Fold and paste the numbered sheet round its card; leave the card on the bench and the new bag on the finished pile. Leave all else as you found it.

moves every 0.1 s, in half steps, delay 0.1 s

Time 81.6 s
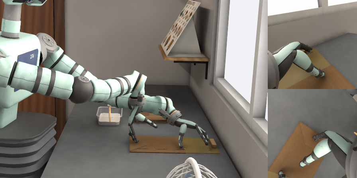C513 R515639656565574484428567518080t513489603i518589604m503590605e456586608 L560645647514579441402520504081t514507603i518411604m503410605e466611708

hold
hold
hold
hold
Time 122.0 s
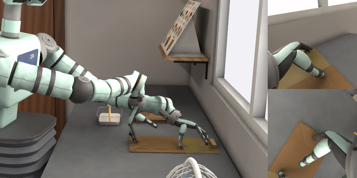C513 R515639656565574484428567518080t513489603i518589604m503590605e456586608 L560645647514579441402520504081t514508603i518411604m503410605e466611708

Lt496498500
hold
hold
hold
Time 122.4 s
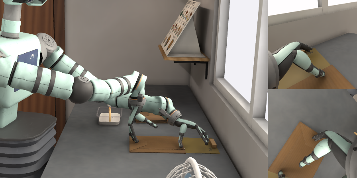C513 R515639656565574484428567518080t513489603i518589604m503590605e456586608 L560645647514579441402520504081t514508603i518411604m503410605e466611708

hold
Rm500511498
hold
hold
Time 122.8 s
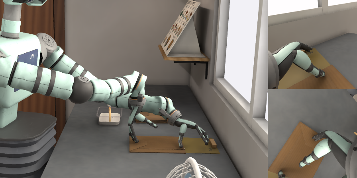C513 R515639656565574484428567518080t513489603i518589604m503590605e456586608 L560645647514579441402520504081t514508603i518411604m503410605e466611708

hold
hold
hold
hold
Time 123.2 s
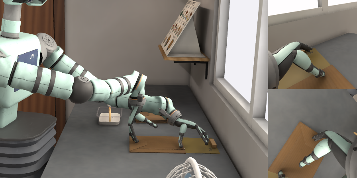C513 R515639656565574484428567518080t513489603i518589604m503590605e456586608 L560645647514579441402520504081t514508603i518411604m503410605e466611708

hold
hold
hold
hold
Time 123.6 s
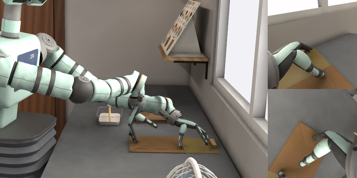C513 R515639656565574484428567518080t513489603i518589604m503590605e456586608 L560645647514579441402520504081t514508603i518411604m503410605e466611708

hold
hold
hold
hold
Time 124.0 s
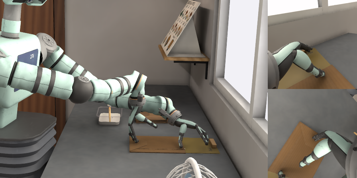C513 R515639656565574484428567518080t513489603i518589604m503590605e456586608 L560645647514579441402520504081t514508603i518411604m503410605e466611708

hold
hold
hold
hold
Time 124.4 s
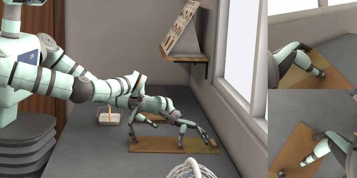C513 R515639656565574484428567518080t513489603i518589604m503590605e456586608 L560645647514579441402520504081t514508603i518411604m503410605e466611708

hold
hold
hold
Rm500512497
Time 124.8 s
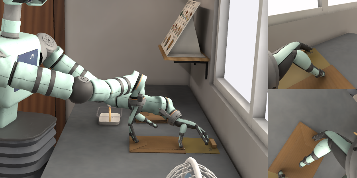C513 R515639656565574484428567518080t513489603i518589604m503590605e456586608 L560645647514579441402520504081t514507603i518411604m503410605e466611708

hold
hold
hold
hold
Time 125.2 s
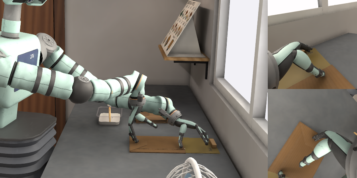C513 R515639656565574484428567518080t513489603i518589604m504590605e456586608 L560645647514579441402520504081t514508603i518411604m503410605e466611708

hold
hold
hold
hold
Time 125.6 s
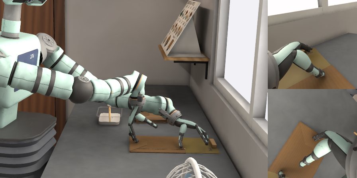C513 R515639656565574484428567518080t513489603i518589604m504590605e456586608 L560645647514579441402520504081t514508603i518411604m503410605e466611708

hold
hold
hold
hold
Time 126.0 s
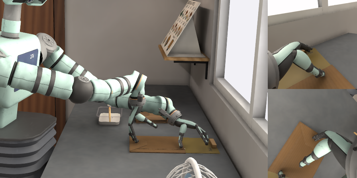C513 R515639656565574484428567518080t513489603i518589604m504590605e456586608 L560645647514579441402520504081t514508603i518411604m503410605e466611708

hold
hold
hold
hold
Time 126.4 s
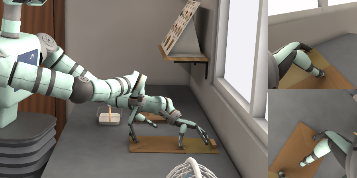C513 R515639656565574484428567518080t513489603i518589604m504590605e456586608 L560645647514579441402520504081t514508603i518411604m503410605e466611708

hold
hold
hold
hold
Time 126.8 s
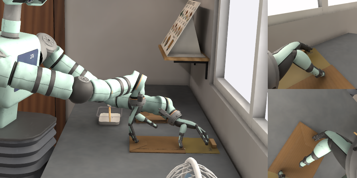C513 R515639656565574484428567518080t513489603i518589604m504590605e456586608 L560645647514579441402520504081t514508603i518411604m503410605e466611708

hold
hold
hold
Le504492507
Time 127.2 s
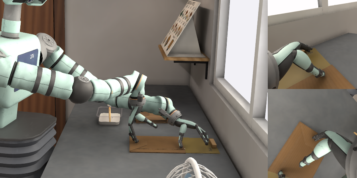C513 R515639656565574484428567518080t513489603i518589604m504590605e456586608 L560645647514579441402520504081t514508603i518411604m503410605e466611708

Le511482517
Le515478521
Rm499511497 Le515476518
Le513478513
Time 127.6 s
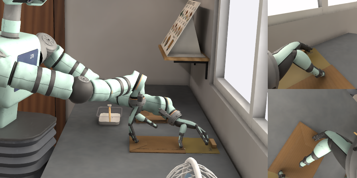C513 R515639656565574484428567518080t513489603i518589604m504590605e456586608 L560645647514579441402520504081t514507603i518411604m503410605e468608711

hold
hold
hold
hold
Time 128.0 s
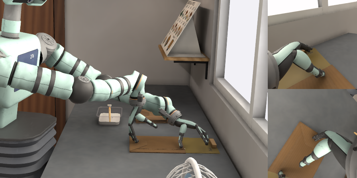C513 R515639656565574484428567518080t513489603i518589604m503590605e456586608 L560645647514579441402520504081t514507603i518411604m503410605e470605713

hold
hold
hold
hold
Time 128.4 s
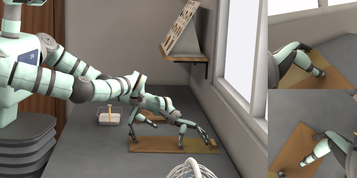C513 R515639656565574484428567518080t513489603i518589604m503590605e456586608 L560645647514579441402520504081t514507603i518411604m503410605e470605713

hold
hold
hold
Rm500511498
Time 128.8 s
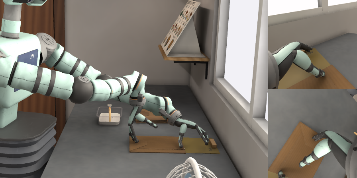C513 R515639656565574484428567518080t513489603i518589604m503590605e456586608 L560645647514579441402520504081t514507603i518411604m503410605e470605713

hold
hold
hold
hold
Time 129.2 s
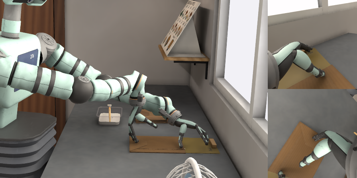C513 R515639656565574484428567518080t513489603i518589604m503590605e456586608 L560645647514579441402520504081t514507603i518411604m503410605e470605713

hold
hold
hold
R504486479500486500500e509490472 L504488510501500493500
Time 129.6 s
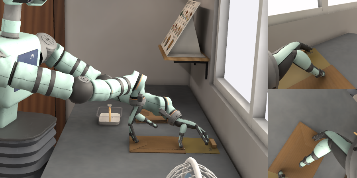C513 R515639656565574484428567518080t513489603i518589604m503590605e456586608 L560645647514579441402520504081t514507603i518411604m503410605e470605713

R510474456500472500500e517486444 L513476524504500490500t495498500
R516480434499466501500m500503499 L515478541506498492500t499500500
R518492421500466503500m500493501 L512486552507498493500t502503501
R519498420500466503500m500491502 L512490558507498496500t503504501
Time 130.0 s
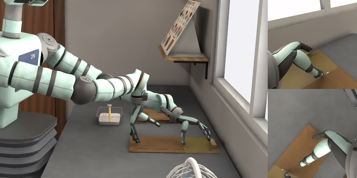C513 R518636648566575495425566506080t513489603i518589604m503600603e459584598 L563643652518580443403524504081t510506603i518411604m503410605e470604717

R519502425500468503500m500493502 L512494555507498496500t502503500
R512516452500478503500m500496501 L507506541
R500528480 L497516525
R475518494 L473512510503502500500
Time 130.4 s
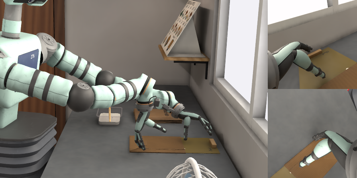C513 R522638634564576510424564489080t513489603i518589604m503591605e458587586 L567643664521582447404527504081t512510603i518411604m503410605e470602722

R451504498 L448502498
R438498500 L434496495501504499500t500501500
R434498498 L431496495
R434496498 L434496495500504500500
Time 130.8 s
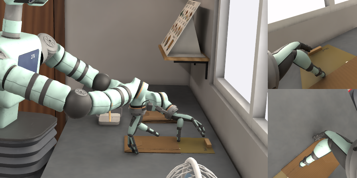C513 R513641633564576510425565489080t513490603i518589604m503590605e457590579 L558645665521583448404528506081t513510603i518411604m503410605e464607729

R436498498 L435498494500506500500
R438498500 L435498494500506500500
R436498498 L434498495503504500500
R436498498 L434498495503504500500e467514527
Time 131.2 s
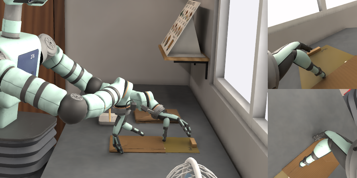C513 R500641633564576510425565489080t513490603i518589604m503590605e454592572 L544645665519583447404528509081t513510603i518411604m503410605e456613737

R436498498 L434498495500506500500
R435498500 L434498495500506500500
R435498500 L436498495500506500500
R436498498 L436498495
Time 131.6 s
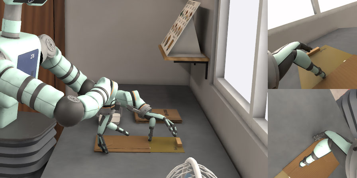C513 R486641633564576510425565489080t513490603i518589604m503590605e453592566 L530645664518584448405528513081t513510603i518411604m503410605e447617743

R436498498 L435498497501504501500
R436498498 L434498495503506500500
R438498500 L435498494
R438498500 L436498495500504500500
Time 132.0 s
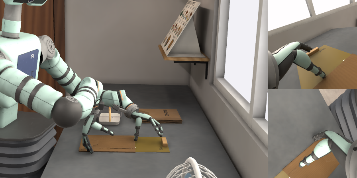C513 R472641633564576510425565489080t513490603i518589604m503590605e452592563 L516645663516584448405528516081t513510603i518411604m503410605e439620747

R436498498 L435498497500506500500
R436498498e497506500 L435498497501506501500
R439498498e497508503 L436498495501504501500
R438498500e500504506 L436498495500504500500
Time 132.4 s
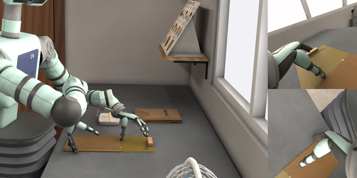C513 R459641633564576510425565489080t513490603i518589604m503590605e451592563 L502645663514584448406528519081t513510603i518411604m503410605e430623750

R438498500e503502509 L436498495501506499500
R442498498e504502510 L441498497
R451496498499498501500e506500511 L448498495500502503500
R470484504499496504500e510490513 L465496490494496508500
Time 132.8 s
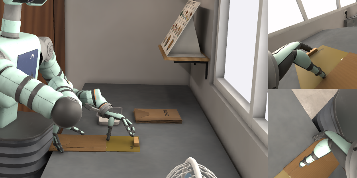C513 R445641633564576510425565489080t513490603i518589604m503590605e452592565 L488645662513585449407528522081t513510603i518411604m503410605e421625752

R491474511499494507500 L483492486487490515500
R500484520500494506500 L489490483481482521500
R501500527500498503500 L489490480480478525500
R498512518 L489490483480480528500
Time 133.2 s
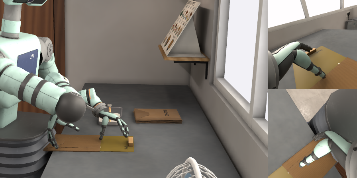C513 R442638635561578512423562485080t513490603i518589604m503590605e454590568 L483644659508581442403519513081t513510603i518411604m503410605e416629749

R497516506 L492490486481484527500
R497510500 L496494493486490523500e507504490
L499498499491494520500e513496502
L499500501496498513500
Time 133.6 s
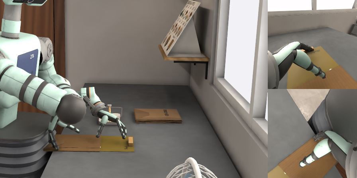C513 R442641638560579511422561486080t513490603i518589604m503588605e454592571 L481642656500573432400500500081t513510603i518411604m503410605e415632743

Rm500502500
Rm500503500
hold
L499496499
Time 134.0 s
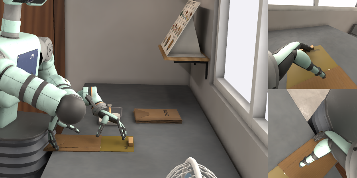C513 R442641638560579511422561486080t513490603i518589604m503588605e454592571 L481642657497572431400495499081t513510603i518411604m503410605e416632744

L500498500
Rm500504499 L508508500499496501500
L517516500500494503500
L525512500500496503500
